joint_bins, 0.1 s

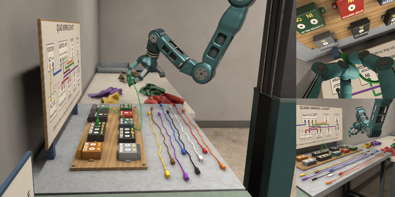R joints 29 16 114 -14 -111 -72, 499 -195 1059, 65 10 -75, 53 66 54, 10, tips 0 14 133, 13 7 151, -10 6 151. Torso joints 811. Base. Camera 551 1150 1310, -10 -97 -24, -100 9 3

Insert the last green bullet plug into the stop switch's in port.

132 125 126 147 129 141 0 128 128 128 128 128 128 128 128 128 128 128 128 128
